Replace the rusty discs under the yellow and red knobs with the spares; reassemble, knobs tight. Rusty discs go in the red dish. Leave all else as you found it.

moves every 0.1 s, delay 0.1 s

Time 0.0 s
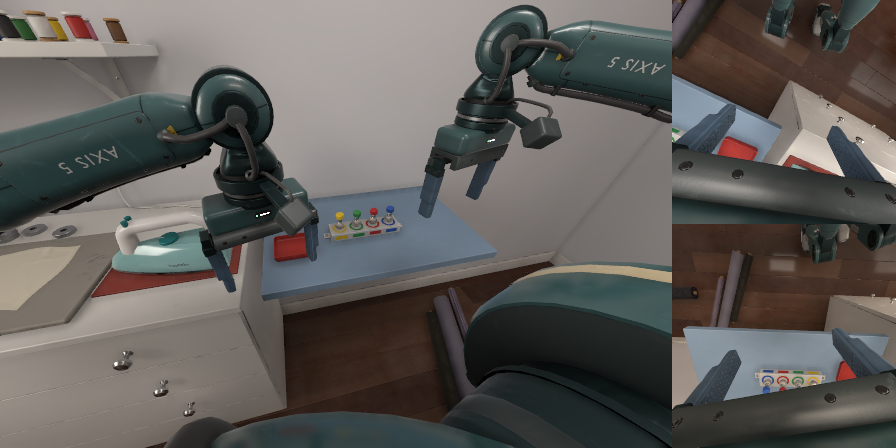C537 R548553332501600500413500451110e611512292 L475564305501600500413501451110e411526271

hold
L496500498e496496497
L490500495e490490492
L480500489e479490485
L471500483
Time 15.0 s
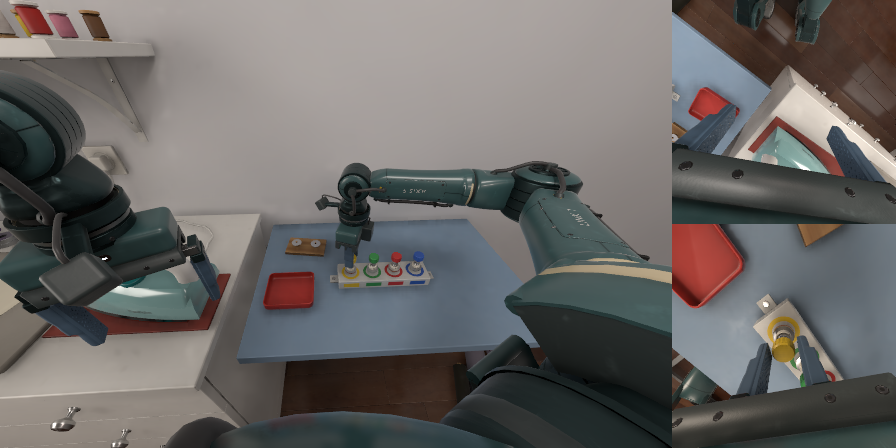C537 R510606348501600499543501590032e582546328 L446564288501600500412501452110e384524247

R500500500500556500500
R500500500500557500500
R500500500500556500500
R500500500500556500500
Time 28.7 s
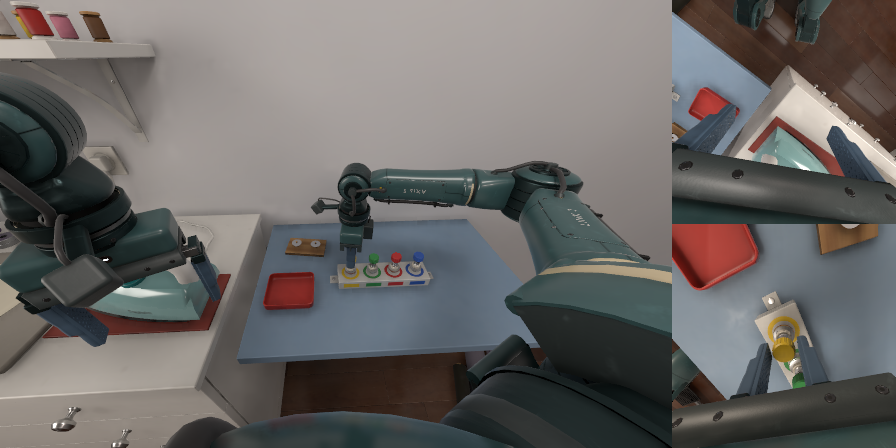C537 R510606348501600500524500597032e582546328 L446565288501600500412501452110e384524247

R500500500500556500500
R500500500500557500500
R500500500500557500500
R500500500500556500500
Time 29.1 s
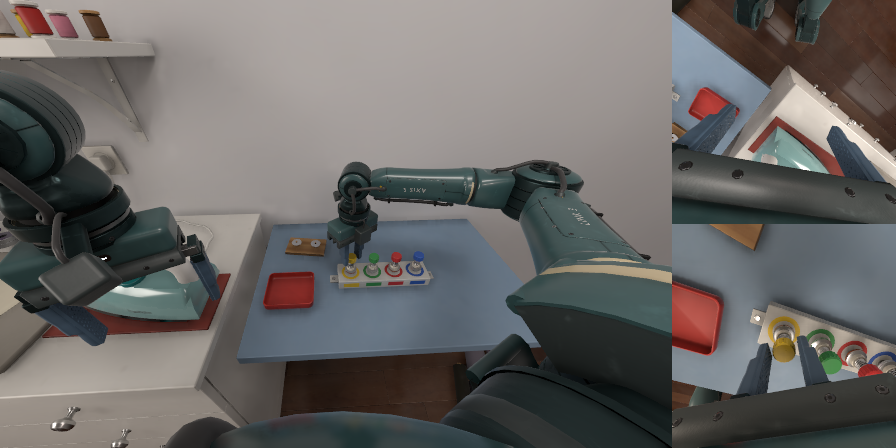C537 R510606348501600499587500549032e582546328 L446564288501600500412501452110e384524247

R500500500501556500500
R500500500501556500500
R500500500500556500500e500499500
R500500500500556500500
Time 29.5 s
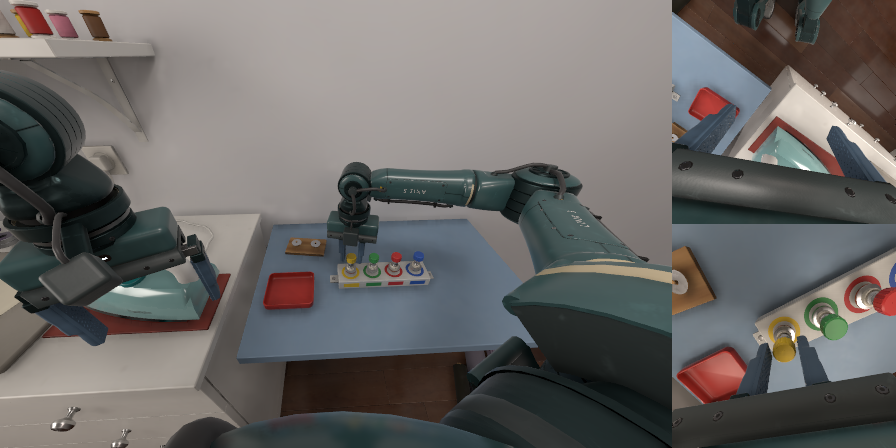C537 R510606348500600500596499471032e582547328 L446564288501600500412501452110e384524247

R500500500500556500500
R500501500500544500500
R500500500500523500500
hold
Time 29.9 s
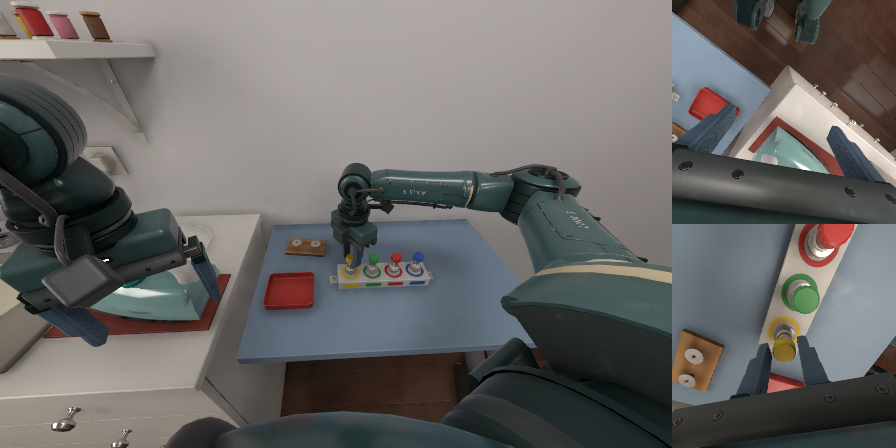C537 R512604348501600499555499417032e583546328 L447563289501600500412501453110e385522248

hold
R500500500500500500485
hold
hold
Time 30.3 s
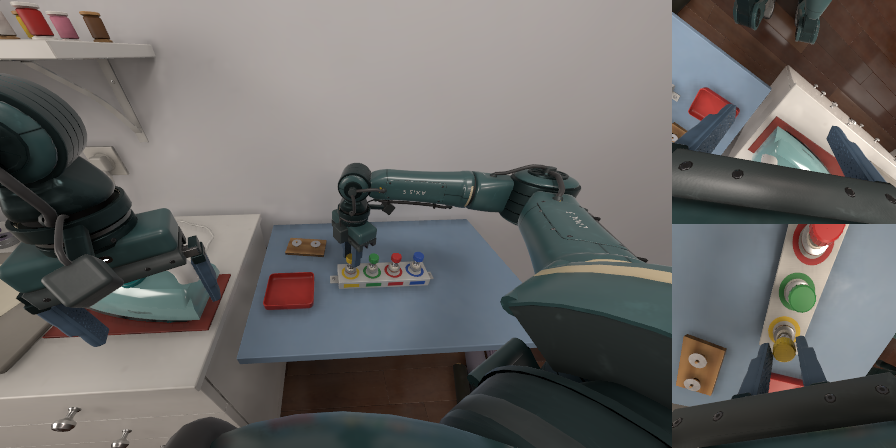C537 R512604348501600499553499415026e583546328 L447563289501600500412501453110e385522248

hold
R500500500500488500500
R500500500500466500500
R500500500500450500500e501496500
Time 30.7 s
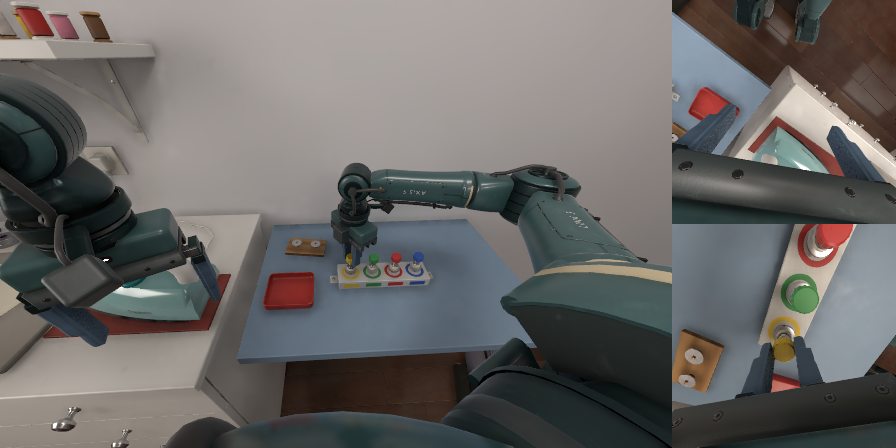C537 R512604348501600499563499423025e583546328 L447563289501600500412501453110e385522248

R500500500500445500500
R500500500500444500500
R500500500500443500500
R500500500499443500500
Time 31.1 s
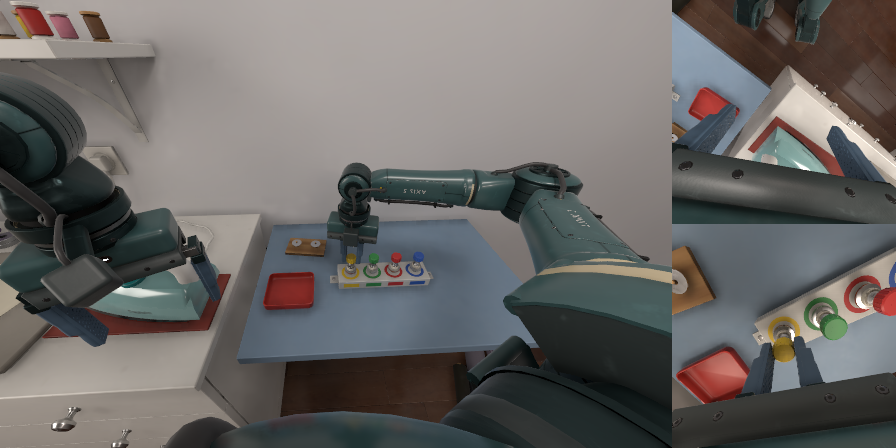C537 R510606348500600500600499491025e582547328 L446565288501600500412501452110e384524247

R500500500499444500500
R500500500500444500500e498496501
R500500500500444500500
R500500500500444500500
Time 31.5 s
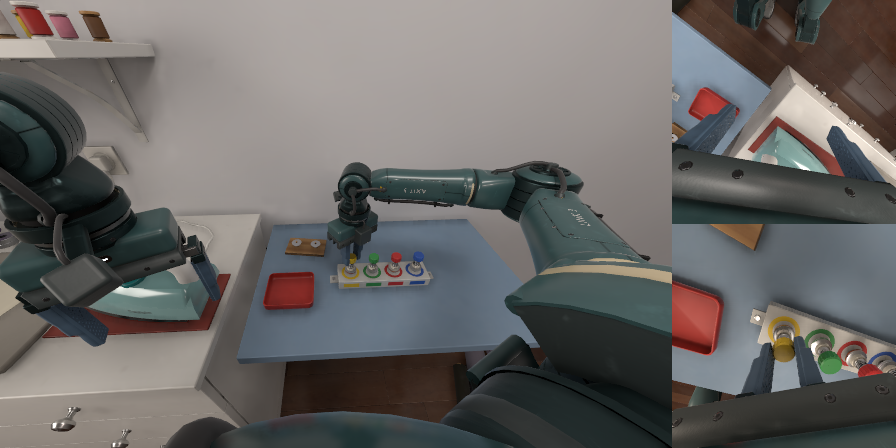C537 R510606348500600499575500566025e582546328 L446565288501600500412501452110e384524247

R500500500500444500500
R500500500500443500500
R500500500500443499500
R500500500500444499500
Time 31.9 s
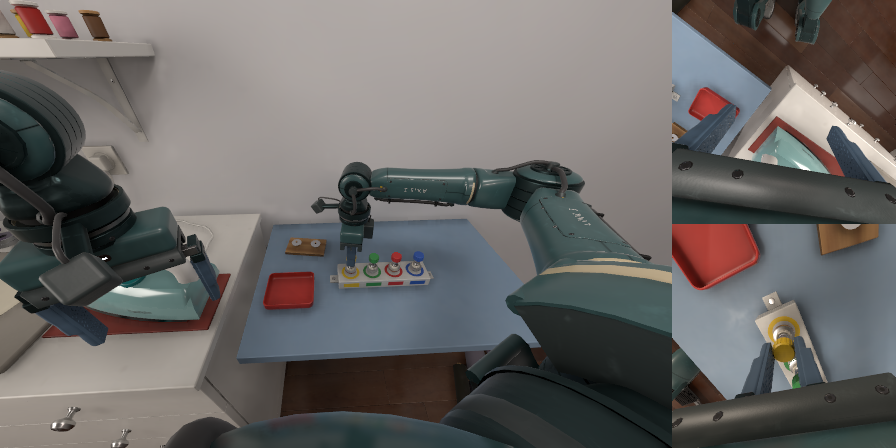C537 R510606348500600500504500600025e582546328 L446564288501600500412501452110e384524247

R500500500500444500500e498495501
R500500500500444500500
R500500500500444499500
R500500500500444499500
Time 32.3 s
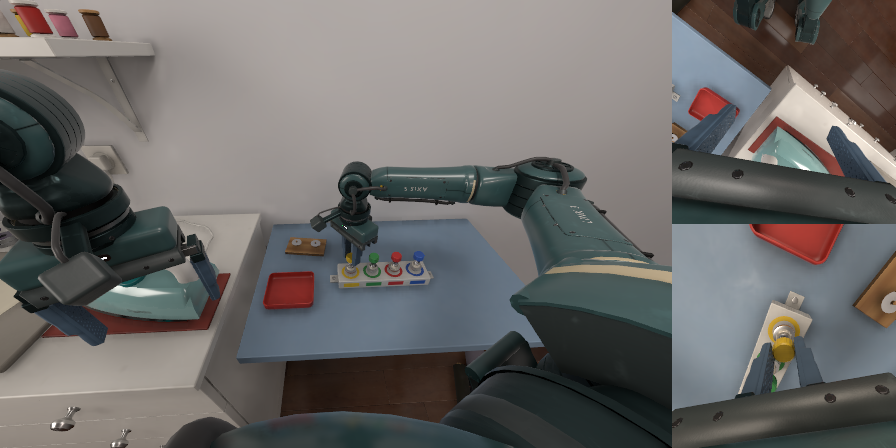C537 R510605348500600500430500572025e582544328 L446564288501600500412501452110e384524247

R500500500500443499500
R500500500499443499500
R500500500499444499500
R500500501500444499500
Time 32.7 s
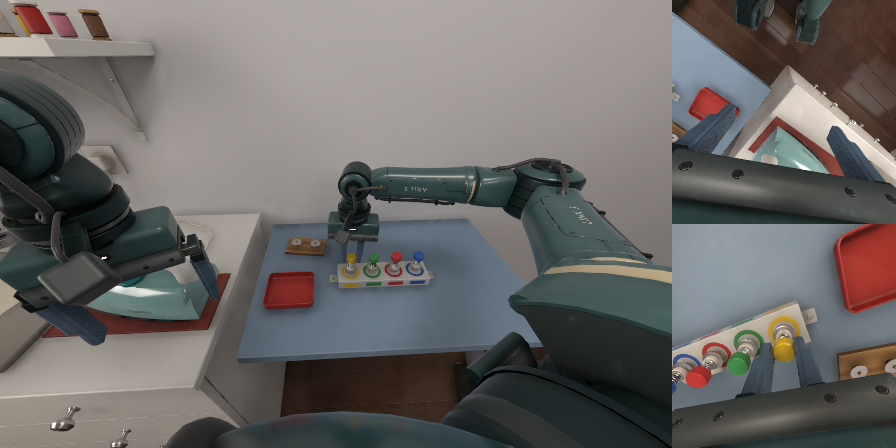C537 R510605348500600499400500499025e582545328 L446564288501600500412501452110e384524247

R500500501500444500500e500497500
R500500501500444499500
R500500500500444499500
R500500500500456500500
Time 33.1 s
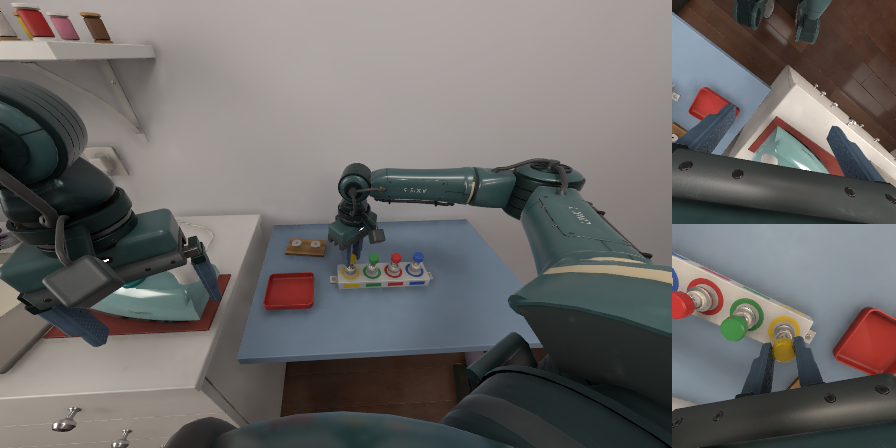C537 R512604348500600499431500428025e583543328 L447563289501600500412501453110e385522248

R500500500500477500500
hold
hold
hold
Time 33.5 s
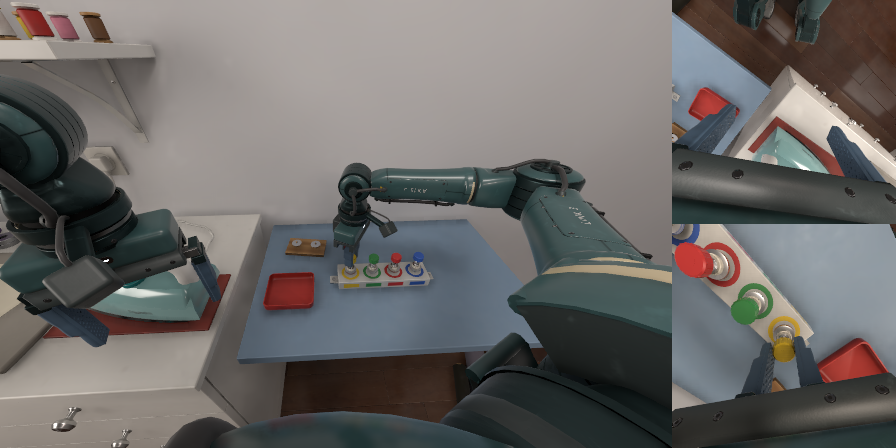C537 R512604348500600499456500410025e583543328 L447563289501600500412501453110e385522248

R500500500500500500510
R500500500500500500507
hold
hold
R500500500500512500500
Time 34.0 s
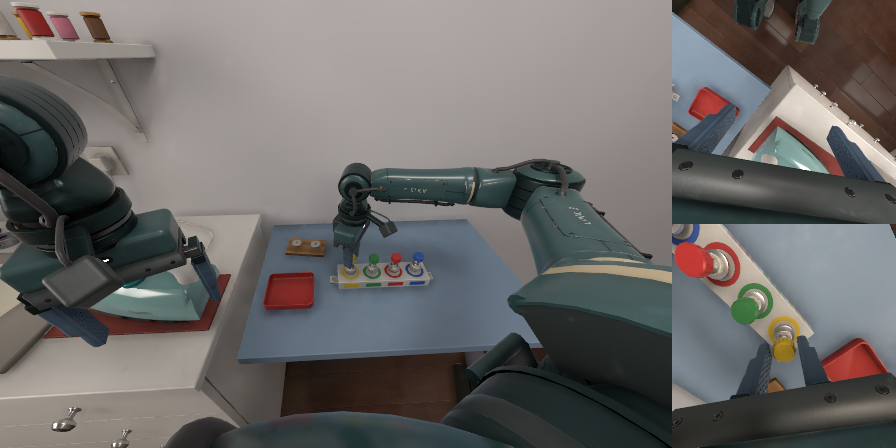C537 R512604348500600499456500410032e583543328 L447563289501600500412501453110e385522248

R500500500500534500500
R500500500500551500500e498497501
R500500500500557500500
R500500501500558500500
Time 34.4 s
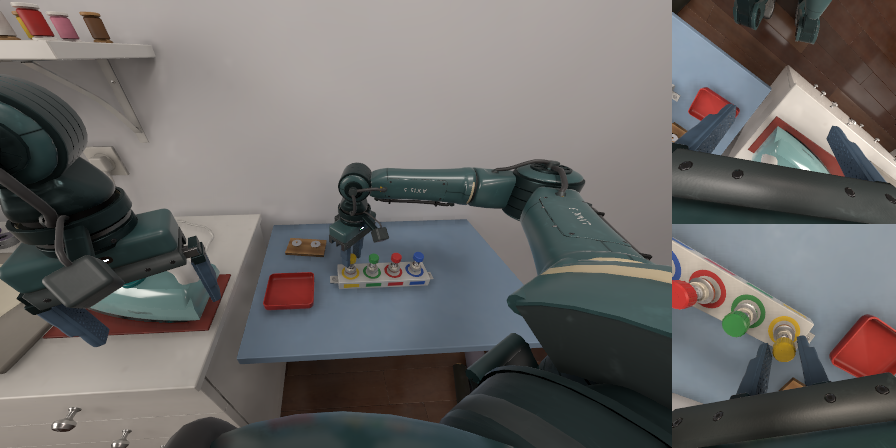C537 R512604348500600499424500436032e583543328 L447563289501600500412501453110e385522248

R500500500500557500500
R500500500500557500500
R500500500500557500500
R500500500500558500500
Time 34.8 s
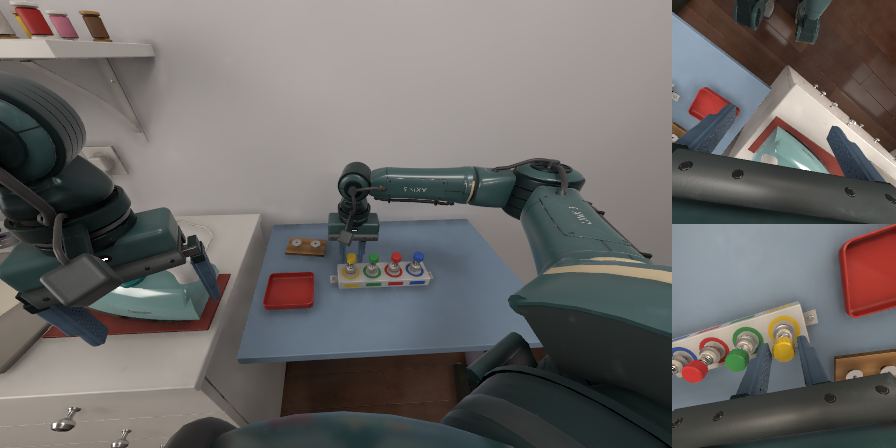C537 R510606348501600499401501512032e582545328 L446565288501600500412501452110e384524247

R500500500500558500500e500500500
R500500500501557500500
R500500500501557500500
R500501500500558500500e501498500
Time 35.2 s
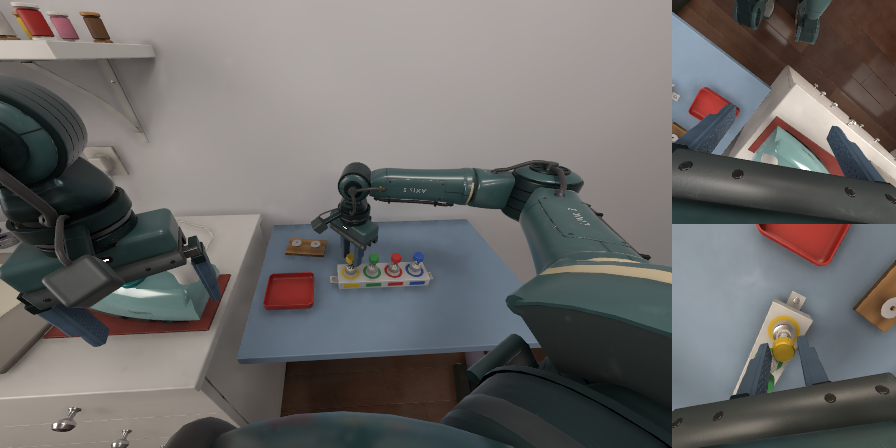C537 R512604348501600499442501582032e583544328 L447563289501600500412501453110e385522248

R500500500500558500500
R500499500500558500500
R500500500500557500500
R500501500500557500500
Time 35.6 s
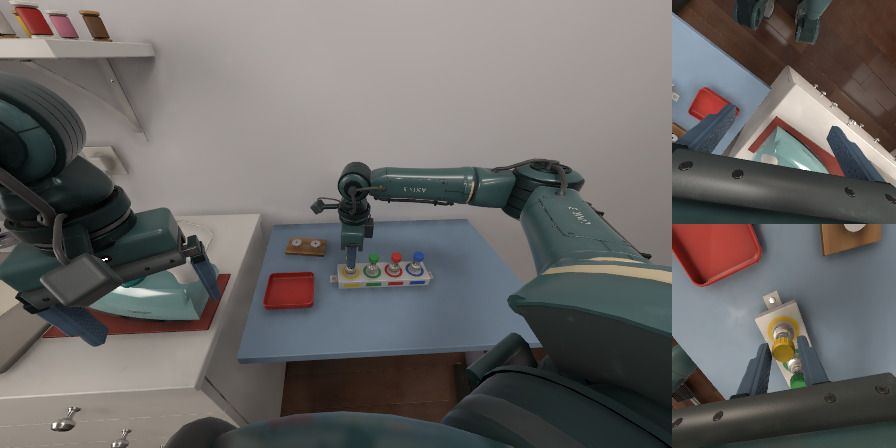C537 R510606348501600499521501598032e582545328 L446565288501600500412501452110e384524247

R500500500501557500500
R500500500501558500500
R500500500500558500500e500500500
R500500500500558500500
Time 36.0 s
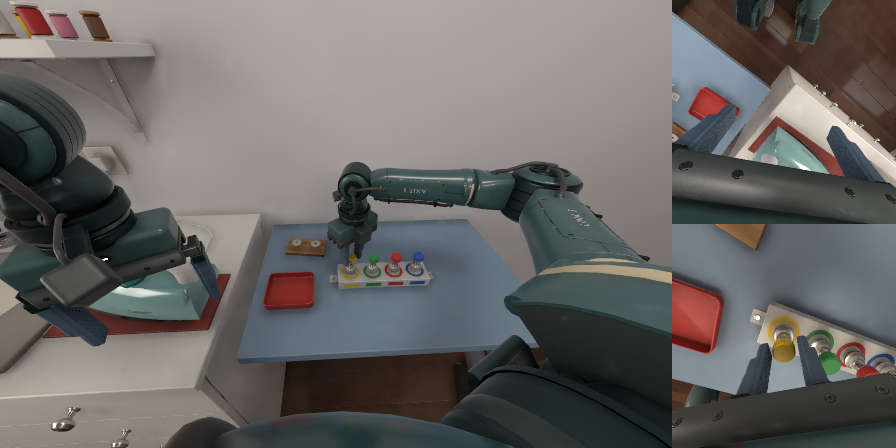C537 R510606348501600500586500551032e582547328 L446565288501600500412501452110e384524247

R500500500500557500500
R500500500500557500500
R500500500500558500500e501498500
R500500500500558500500
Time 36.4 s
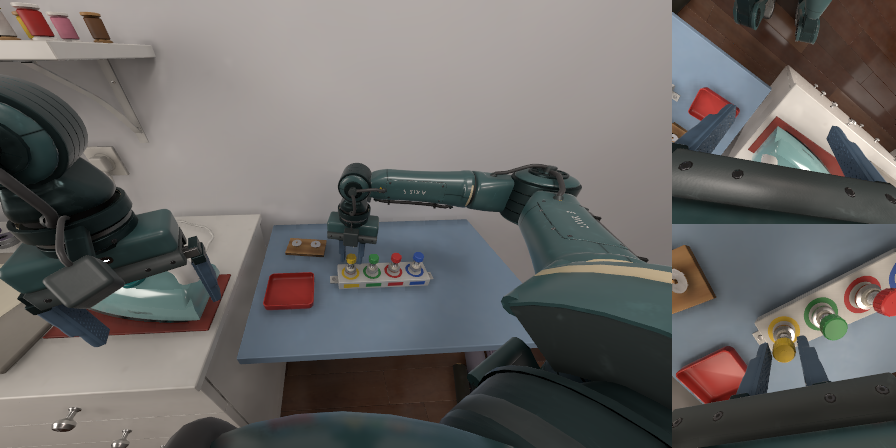C537 R512604348500600499596499471032e583546328 L447563289501600500412501453110e385522248

R500500500500557500500
R500500500500557500500
R500500500500558500500
R500500500500545500500
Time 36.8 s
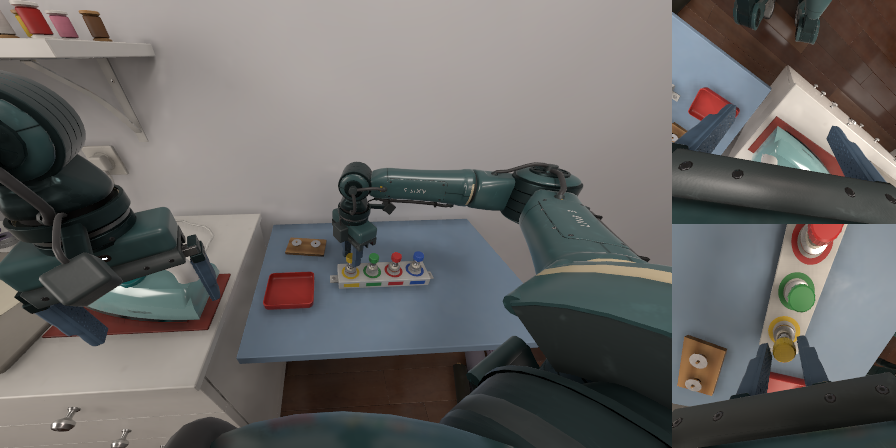C537 R510606348500600499544499410032e582547328 L446564288501600500412501452110e384524247

R500500500500523499500
hold
hold
R500500500500500501485
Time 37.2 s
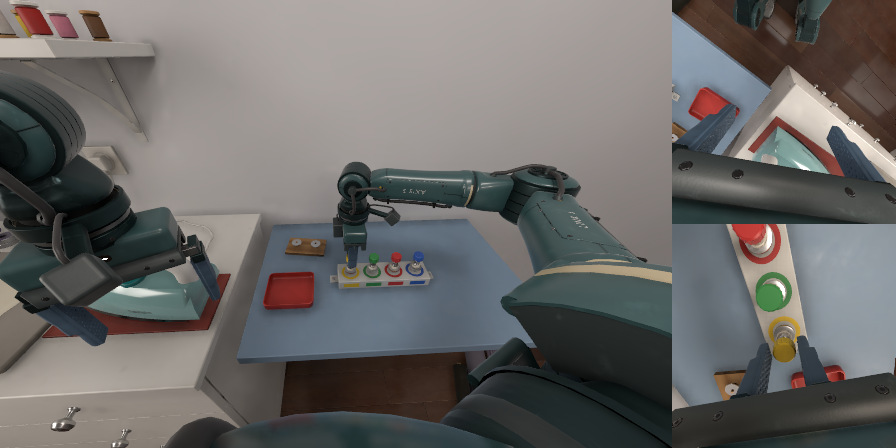C537 R510606348501600499504499400032e582548328 L446565288501600500412501452110e384524247

hold
hold
hold
R500500500500488500500
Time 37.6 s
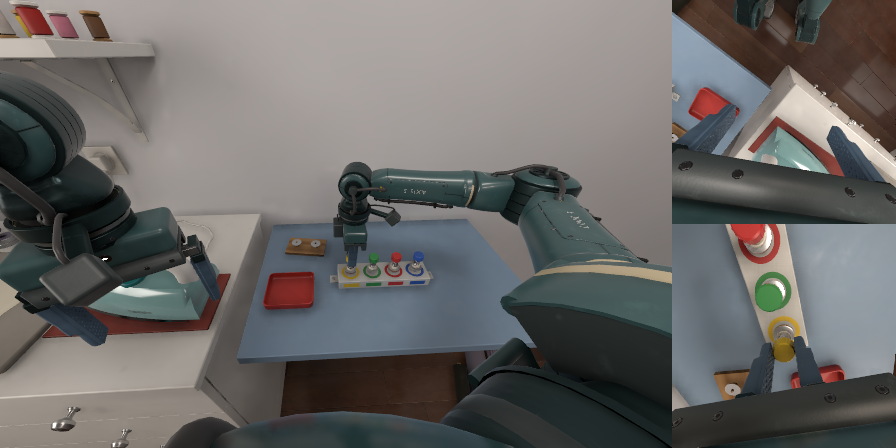C537 R510606348500600499503499400025e582548328 L446565288501600500412501452110e384524247

R500500500500467500500
R500500500500452500490e498496501
R500499500500447500500
R500499500500446500500
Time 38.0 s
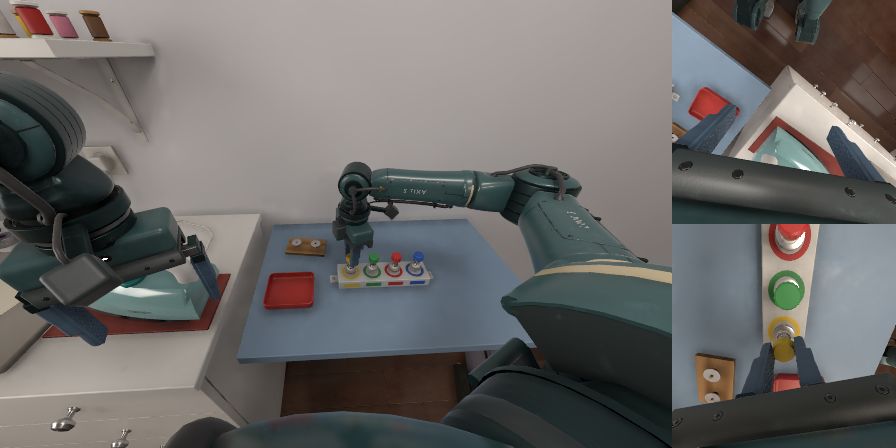C537 R510606348500600499542499409025e582547328 L446565288501600500412501452110e384524247

R500499500500446500500
R500499500500446500500
R500499500500446500500
R500499500500445500500e501495500
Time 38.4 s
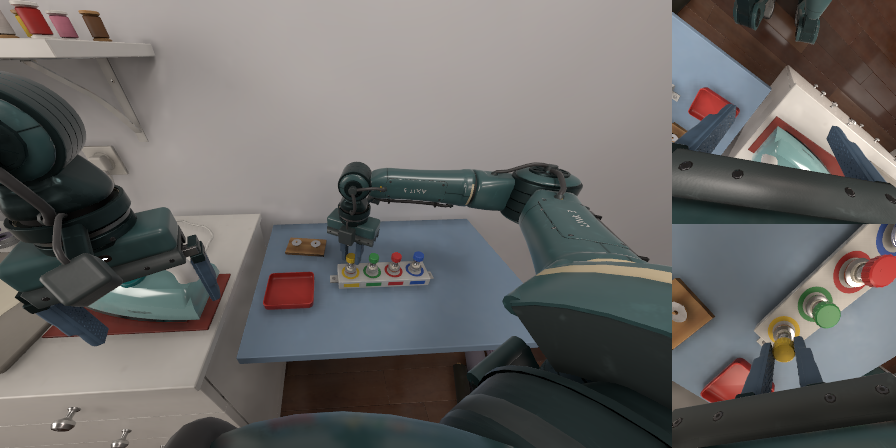C537 R510606348501600499593499464025e582547328 L446565288501600500412501452110e384524247

R500499500500446500500
R500499500500446500500
R500499500500446500500
R500498500500446500500
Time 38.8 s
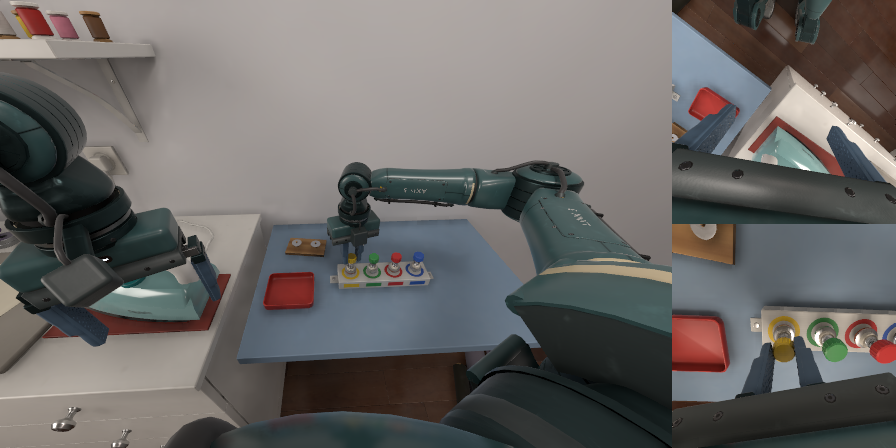C537 R510606348500600499591500540025e582546328 L446565288501600500412501452110e384524247

R500498500500446500500
R500498500500446500500
R500498500500446499500
R500498500500446499500e499495501
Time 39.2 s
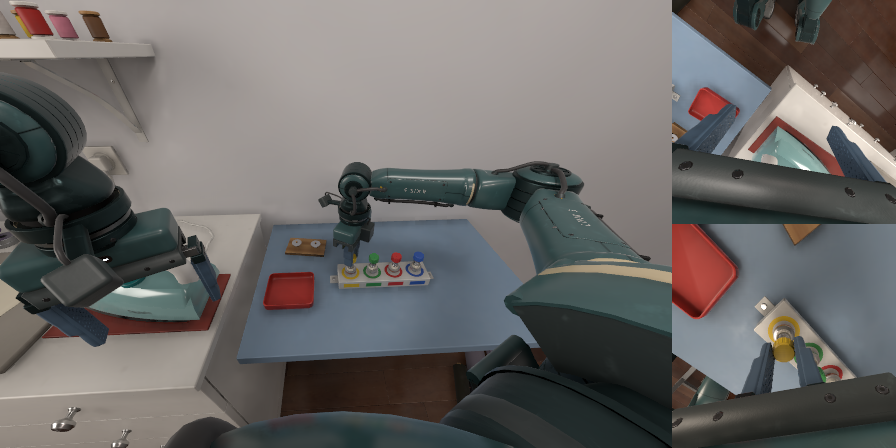C538 R510606348500600499537500593025e582546328 L446565288501600500412501452110e384524247

R500498500500445500500
R500498500500446500500
R500498500500446499500
R500498500500446499500
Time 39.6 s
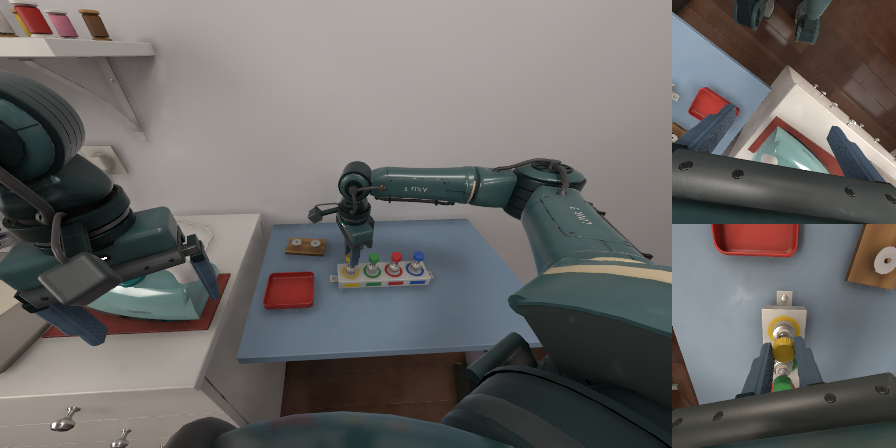C537 R510605348500600500461501592025e582545328 L446564288501600500412501452110e384524247

R500497500500446500500
R500497500500446500500
R500497500500446499500e498496501
R500497500500445499500
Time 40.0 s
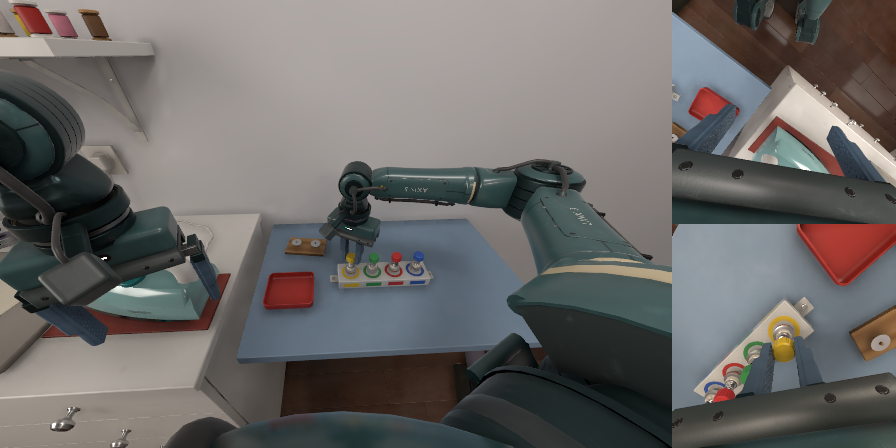C538 R510605348500600500408500538025e582545328 L446564288501600500412501452110e384524247

R500497500500446499500
R500497500500458499500
R500499500499478500500
R500501500
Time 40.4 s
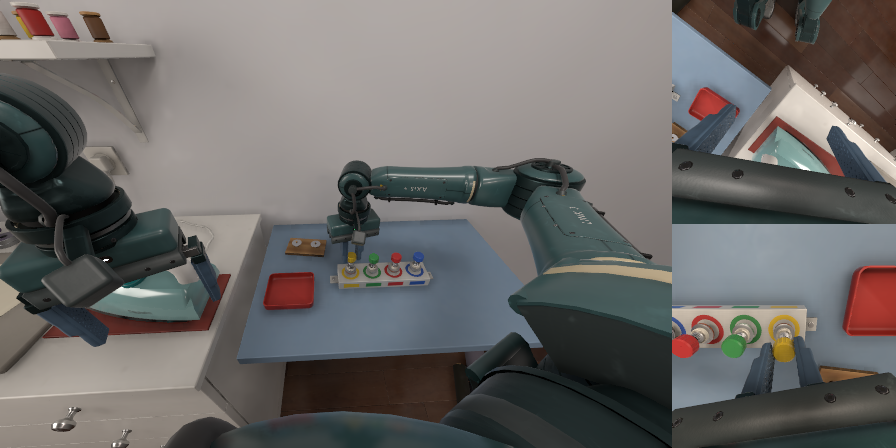C537 R512603348501600500405501468025e583543328 L447563289501600500412501453110e385522248

hold
hold
hold
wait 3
R500493499
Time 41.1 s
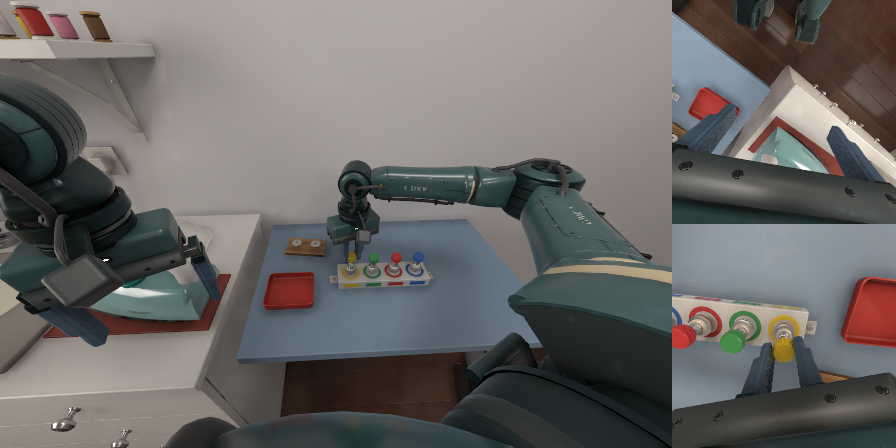C537 R512603348500600499407500463025e583543328 L447563289501600500412501453110e385522248

R500487500
R501484505
R503488512
R504497523
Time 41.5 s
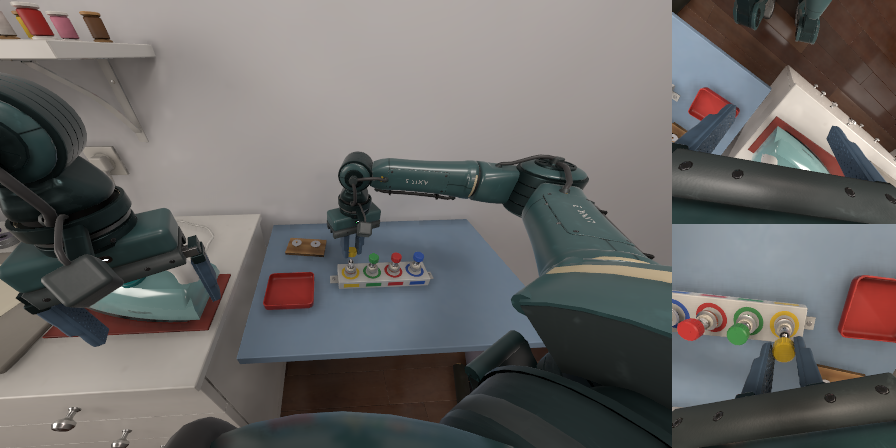C537 R512598350500600499407500463025e583542328 L447563289501600500412501453110e385522248

R506506533
R507515539
R507521541
R507527537e488506505
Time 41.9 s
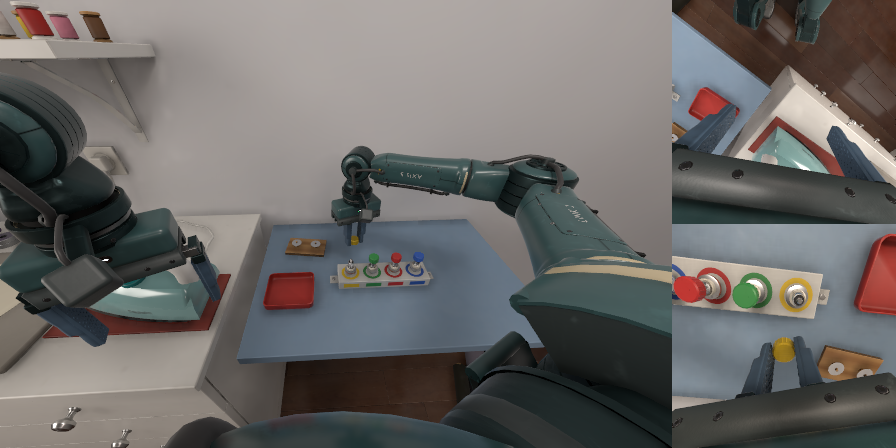C537 R514601363500600498407500463025e581543329 L447563289501600500412501453110e385522248

R505530531
R503533519
R501533508
R501527502
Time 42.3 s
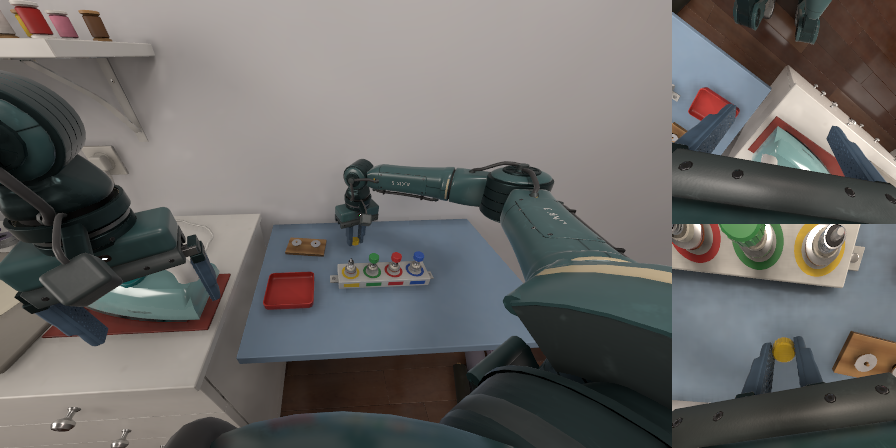C537 R515616373500600499407500462025e575548331 L446565288501600500412501452110e384524247

R500519500
R500512500501500500500
R500508500
hold
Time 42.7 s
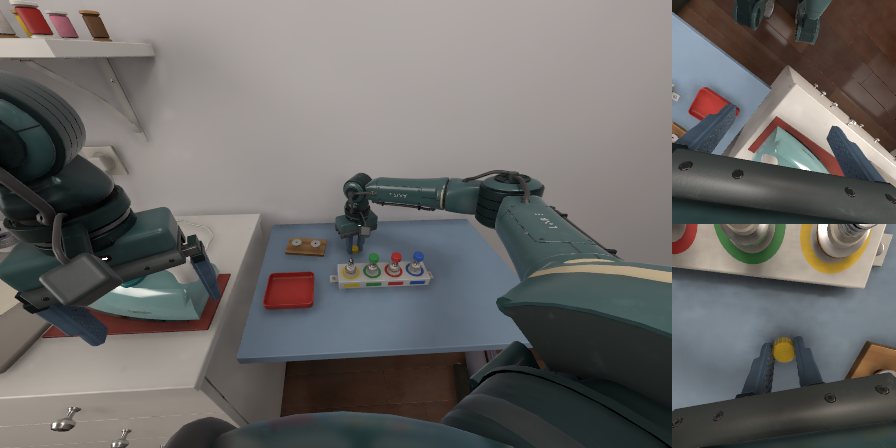C537 R515624374500600500407500462025e574551331 L446565288501600500412501452110e384524247

hold
hold
R500501500500500500512
hold
hold
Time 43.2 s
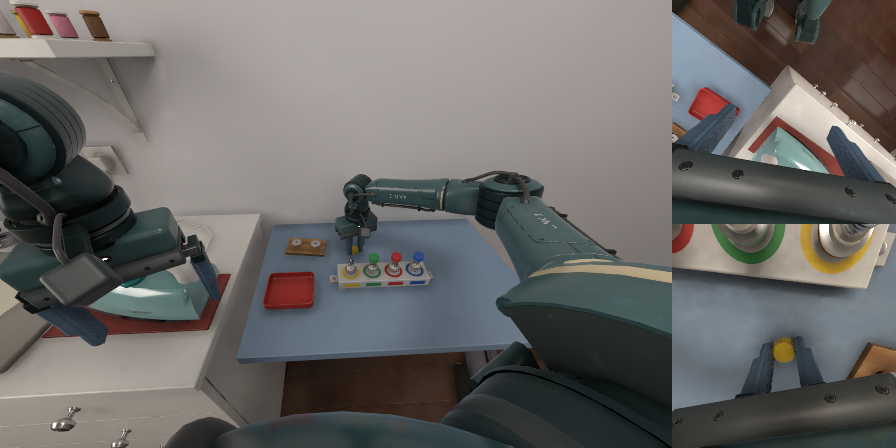C537 R515624374500600500407500462030e574552331 L446565288501600500412501452110e384524247

hold
R500495500
R500487500
R500476499
